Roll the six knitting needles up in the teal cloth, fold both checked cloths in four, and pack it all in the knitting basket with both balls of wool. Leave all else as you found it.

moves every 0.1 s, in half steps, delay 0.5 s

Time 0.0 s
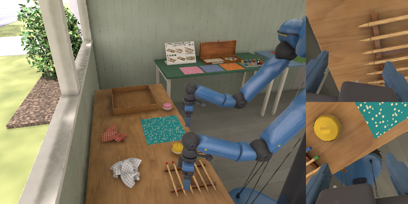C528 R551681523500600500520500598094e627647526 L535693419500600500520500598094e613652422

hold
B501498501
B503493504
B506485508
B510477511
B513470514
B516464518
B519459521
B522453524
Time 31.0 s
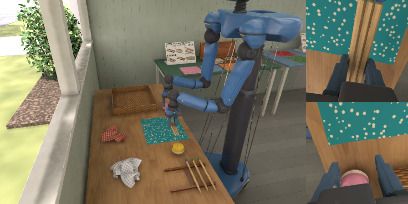C528 R526704615500600500402500479060e601663637 L528702545500600500598500519031e606661536

L496536550
L497532538
L498530525
L499528513
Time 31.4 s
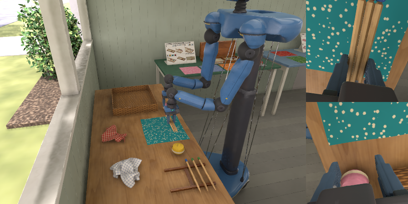C528 R526704615500600500402500479060e601663637 L527706559500600500598500519031e604660539

L500526504
L501524503
L501524503
L499522502
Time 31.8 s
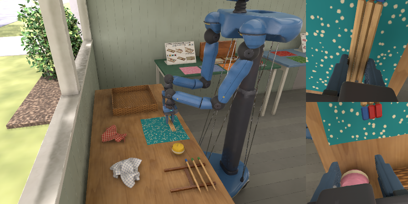C528 R526704615500600500402500479060e601663637 L526714570500600500598500520031e601659543

L500520500
L500516500
L500510500
L500504500
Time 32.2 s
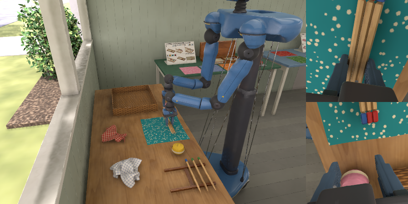C528 R526704615500600500402500479060e601663637 L526721572500600500598500520031e601658544

hold
hold
hold
hold
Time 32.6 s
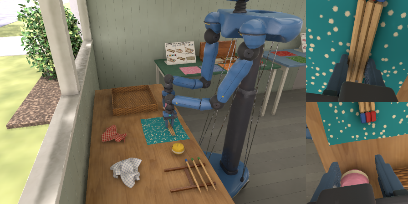C528 R526704615500600500402500479060e601663637 L526725572500600500598500520031e600658544

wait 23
L500500500
L500502500500500500513
hold
hold
hold
hold
hold
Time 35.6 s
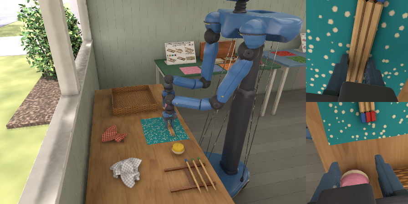C528 R526704615500600500402500479060e601663637 L526726572500600500598500520031e600658544

hold
hold
L502476497500500500503
L503452492500500500506
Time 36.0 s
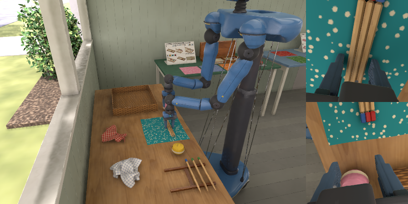C528 R526704615500600500402500479060e601663637 L526726572500600500598500520044e600658544

L505440489
L505438484500500500517
L508448472
L513460458499500497517
L516466441
L521468428500500500511
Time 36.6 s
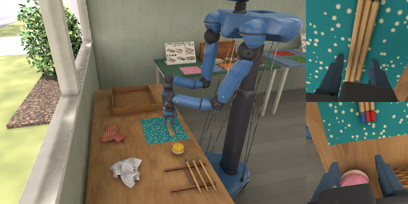C528 R526704615500600500402500479060e601663637 L526719571500600500598500520044e601658543

L524472415
L525478409500500500511
L527484410
L525490414
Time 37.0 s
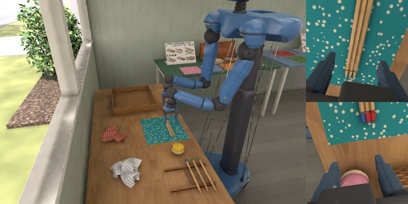C528 R526704615500600500402500479060e601663637 L528708564500600500598500520072e604660541

L523496417
L523500420
L522502421498502499500
L522502421
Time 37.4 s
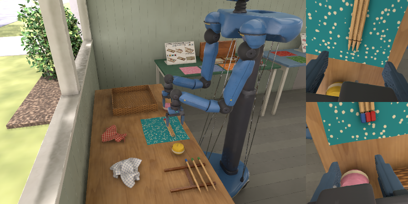C528 R526704615500600500402500479060e601663637 L534702545499600501598500520094e610662536

L523502420
L523502420
L522502421
L520502420498502499500
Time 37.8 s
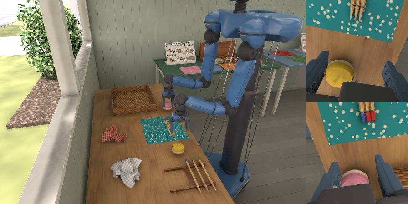C528 R526704615500600500402500479060e601663637 L539702526500600501598500520094e616663532

L520502420
L523502420
L522502421
L522504421
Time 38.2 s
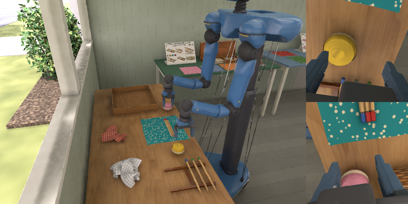C528 R526704615500600500402500479060e601663637 L544702508500600501598500519094e618663530

L523510417
L524518411
L525528409
L525532414
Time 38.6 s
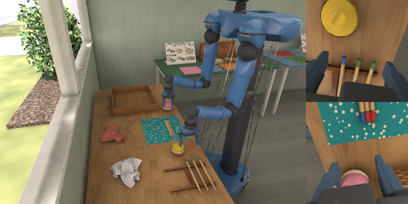C528 R526704615500600500402500479060e601663637 L549703491500600501598500518094e618663527

L519534429
L514532449
L507528474
L502526489
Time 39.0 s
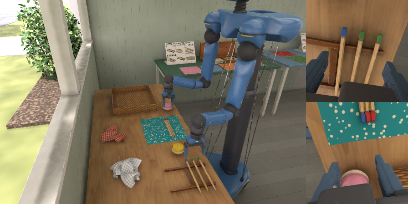C528 R526704615500600500402500479060e601663637 L555706472500600501598499518094e615662522

L500524496
L502522497
L501518498
L500512500
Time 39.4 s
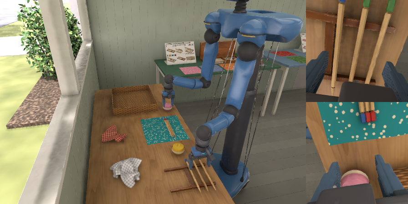C528 R526704615500600500402500479060e601663637 L559713458500600501598499518094e613660516

L498506499
hold
hold
hold
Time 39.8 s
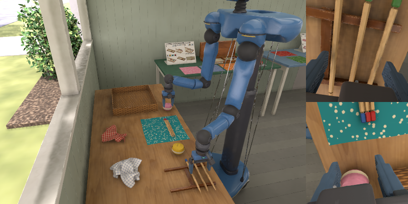C528 R526704615500600500402500479060e601663637 L559719457501600501598499518094e613660515

L502504501
L502508501
L500512500
L500512500
L500510500
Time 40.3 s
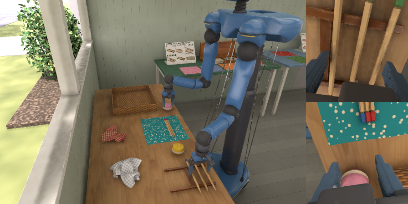C528 R526704615500600500402500479060e601663637 L559720456500600500598500518094e613660515

L500508500
hold
hold
L500498500499500502497
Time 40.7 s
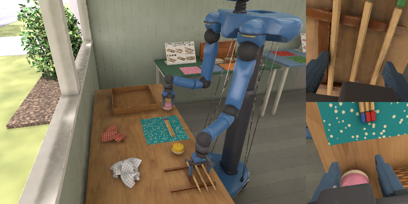C528 R526704615500600500402500479060e601663637 L559722456501600500598499518094e613660515

hold
hold
hold
L500500500500500500497
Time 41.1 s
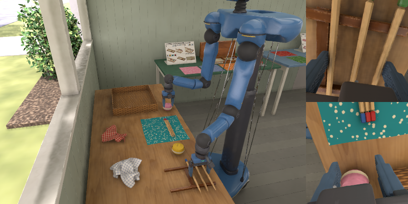C528 R526704615500600500402500479060e601663637 L559723456500600500598499518094e613660515

hold
L500500500500500500497
hold
L500500500500500500497
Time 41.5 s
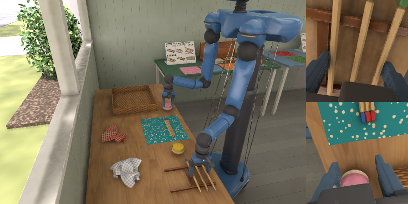C528 R526704615500600500402500479060e601663637 L559723456500600500598500518091e613660516

hold
L502500501500500500497
hold
L500500500500500500497
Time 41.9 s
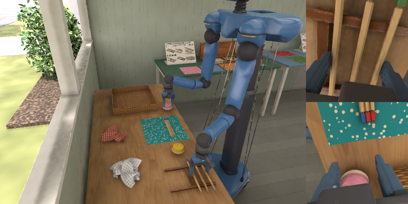C528 R526704615500600500402500479060e601663637 L559723456500600500598500518085e613660516

hold
hold
L500498500500500500497
hold
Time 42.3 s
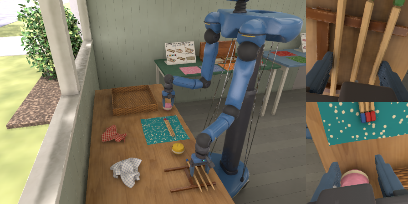C528 R526704615500600500402500479060e601663637 L559723457500600500598500518079e613660516

L500500500500500500497
hold
L502500501500500500497
hold
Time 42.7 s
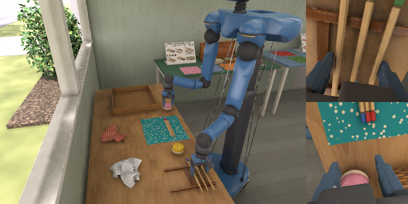C528 R526704615500600500402500479060e601663637 L559723456500600500598500518073e613660516

hold
L500500500500500500497
hold
L500498500500500500497
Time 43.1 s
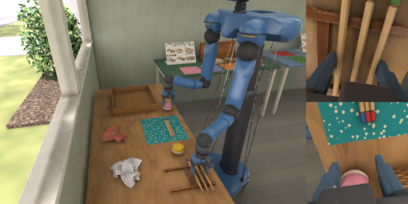C528 R526704615500600500402500479060e601663637 L559723456500600500598500518067e613660516

hold
L500500500500500500497
hold
L500500500500500500497
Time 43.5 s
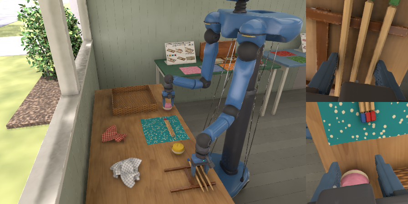C528 R526704615500600500402500479060e601663637 L559723457500600500598500518064e613660516

hold
L500500500500500500497
hold
L500500500500500500497
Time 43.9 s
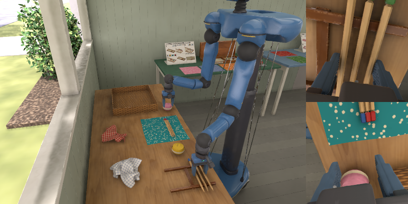C528 R526704615500600500402500479060e601663637 L559723457500600500598500518058e613660516

hold
L500498500500500500497
hold
L500500500500500500497
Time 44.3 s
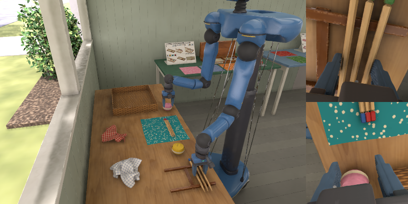C528 R526704615500600500402500479060e601663637 L559723456500600500598500518052e613660516

hold
L500500500500500500497
hold
L500498500500500500497
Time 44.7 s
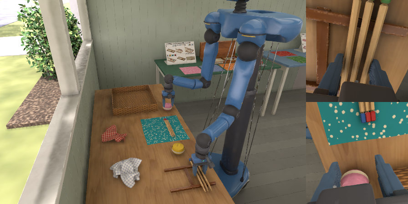C528 R526704615500600500402500479060e601663637 L559723456500600500598500518046e613660516

hold
hold
L502500501500500500497
hold
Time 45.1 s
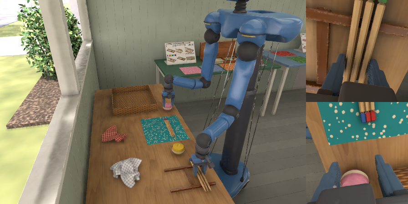C528 R526704615500600500402500479060e601663637 L559723456500600500598500518040e613660515

L500500500500500500497
hold
L500500500500500500497
hold
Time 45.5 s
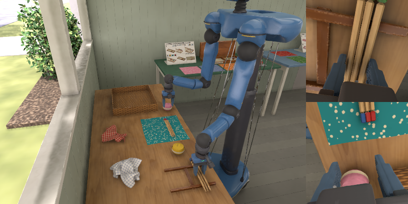C528 R526704615500600500402500479060e601663637 L559723456500600500598500518034e613660515

hold
L500500500500500500497
hold
hold
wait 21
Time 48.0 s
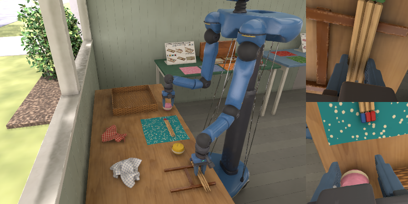C528 R526704615500600500402500479060e601663637 L559723456500600500598500518031e613660515

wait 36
L498476506
L496452514
L493442522
L493442526
L491452532
L488466540
L486474551
L484476559
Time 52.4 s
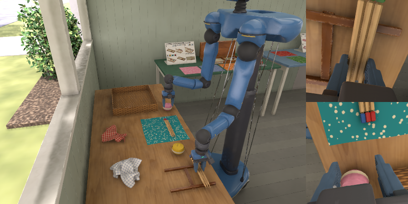C528 R526704615500600500402500479060e601663637 L558717458500600500598500518031e613661516

L481478566
L479480572
L478482574
L478486574
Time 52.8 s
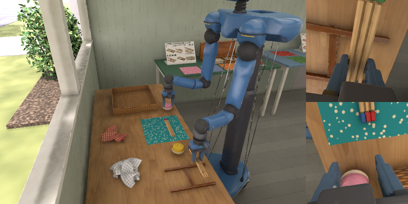C528 R526704615500600500402500479060e601663637 L556707467500600500598500518031e614661519

L479492572
L481494571
L482496569
L482500569
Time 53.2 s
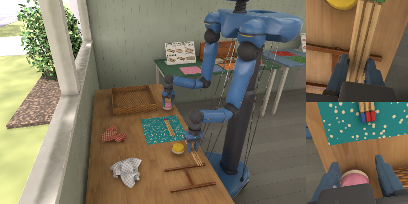C528 R526704615500600500402500479060e601663637 L551702482500600500598500518031e616662524

L480500568
L479500570
L478500571
L478502571
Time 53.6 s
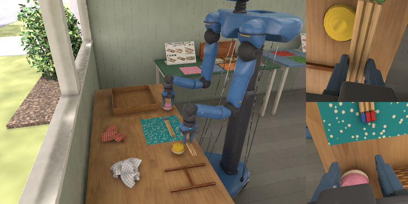C528 R526704615500600500402500479060e601663637 L547700498500600500598500518031e618663528

L479502570
L479502570
L479504570
L480504568
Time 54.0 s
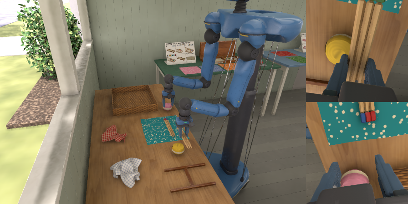C528 R526704615500600500402500479060e601663637 L542701514500600500598500518031e618663530

L481504566
L482502565502498501500
L482504562
L483506560
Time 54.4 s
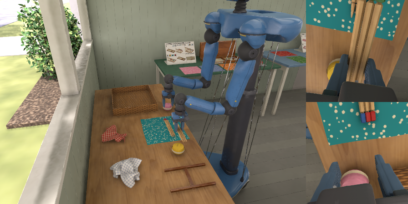C528 R526704615500600500402500479060e601663637 L537701529500600500598500518031e615662532

L485508560
L485514560
L485522560
L485526560
